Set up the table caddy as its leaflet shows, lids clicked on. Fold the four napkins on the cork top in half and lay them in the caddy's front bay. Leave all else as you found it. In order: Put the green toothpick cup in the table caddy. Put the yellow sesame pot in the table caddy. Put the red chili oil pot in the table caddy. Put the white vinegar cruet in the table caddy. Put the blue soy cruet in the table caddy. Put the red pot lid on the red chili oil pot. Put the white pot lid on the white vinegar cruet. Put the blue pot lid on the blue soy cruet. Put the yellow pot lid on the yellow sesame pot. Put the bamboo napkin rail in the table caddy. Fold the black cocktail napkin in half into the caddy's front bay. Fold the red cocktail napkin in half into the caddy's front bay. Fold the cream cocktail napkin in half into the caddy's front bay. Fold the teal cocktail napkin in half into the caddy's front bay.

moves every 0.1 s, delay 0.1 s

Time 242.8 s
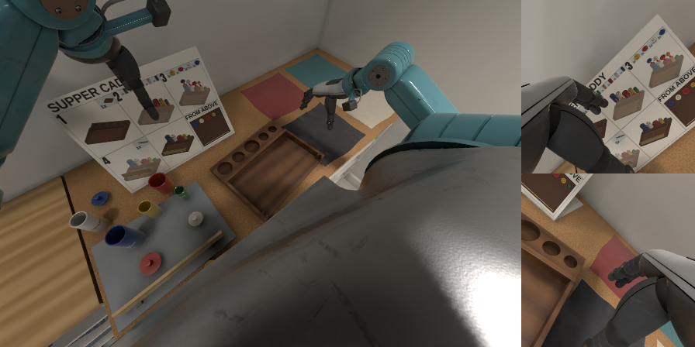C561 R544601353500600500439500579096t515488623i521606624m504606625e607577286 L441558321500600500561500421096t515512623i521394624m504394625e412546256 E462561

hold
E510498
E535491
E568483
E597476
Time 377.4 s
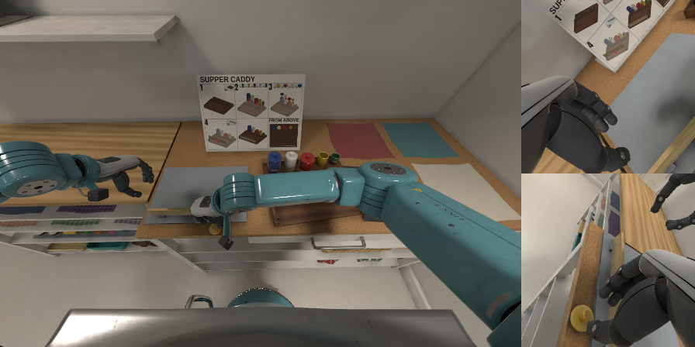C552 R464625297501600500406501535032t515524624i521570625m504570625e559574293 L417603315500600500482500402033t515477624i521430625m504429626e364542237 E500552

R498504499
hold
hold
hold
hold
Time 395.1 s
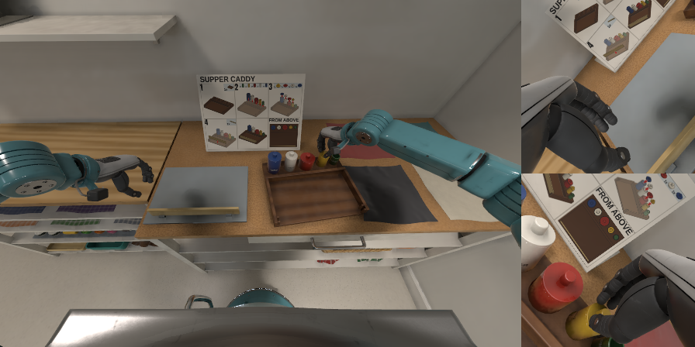C552 R559616361504600507470495595023t516528624i520564625m503567626e609562278 L417603315500600500482500402033t515477624i521430625m504429626e364542237 E500552

Rt500494500
Rt500504501
Rt500507501
hold
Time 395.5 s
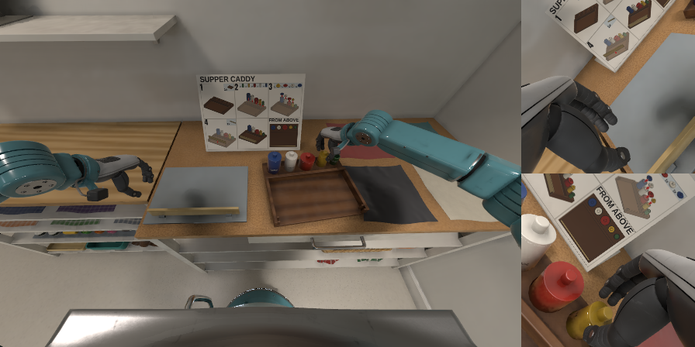C552 R559617361504600507470495595039t515517624i521570625m504570625e609562278 L417603315500600500482500402033t515477624i521430625m504429626e364542237 E500552

hold
hold
hold
R500495500 L502501500t500501500m500501499
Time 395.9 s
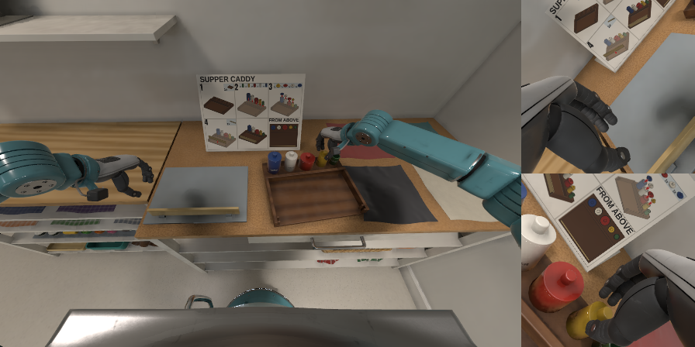C552 R559616361504600507470495595032t516523625i521570625m504570625e609562278 L417603315500600500482500402033t515477624i521430625m504429626e364542237 E500552

R500490500 L505502499500499500500t500495499i500503499m500503499
R500483500 L508504498500498500500t500499500i500502500m500502500
R500479499500499500500 L511505498501498500500t500497500m500501500
R497476493500498500500 L515506498501497500500t501491498i499506499m500503499
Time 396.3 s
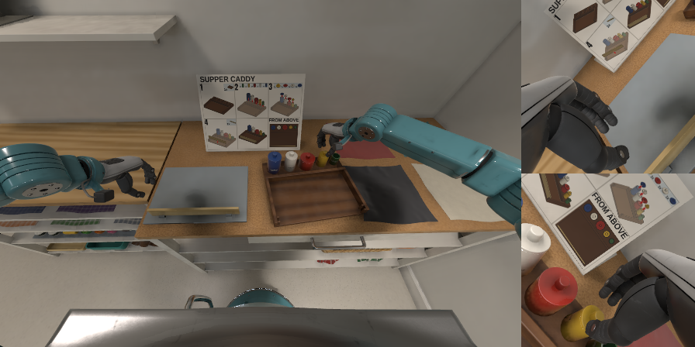C552 R559610361504600507470495595032t516523625i521570625m504570625e610560278 L420604314500600500484500401029t515475624i521432625m504431625e364543239 E500552

R494476486500497500500 L518508497501496500500t500501500i500499500m500501500
R490484479499492500500e509489494 L520509496501496500500t500496500i500503500m500502500
R487493474498487500500 L521509496501495500500t499504502i500497501m500498501
R485500468498485500500 L522510496501495500500
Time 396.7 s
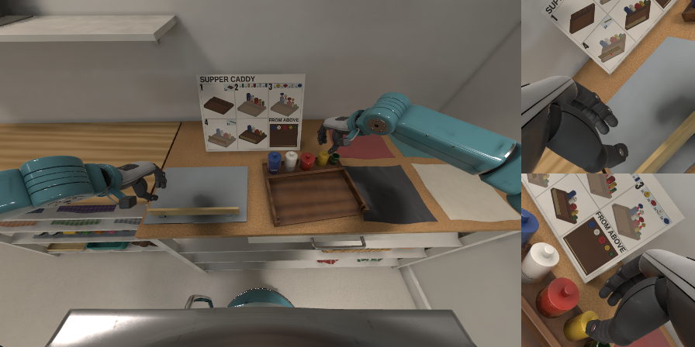C552 R556603354503600507462495592032t516523625i521570625m504570625e613557276 L427607313500600502489502401023t515472623i521434625m504433625e365545244 E500552

R484502464497485500500 L522510497501496500500
R483502463497484501500 L522510497501496500500t500501500
R482502463498484501500 L522510496501495500500
R482502462498484501500 L521512496501495500500
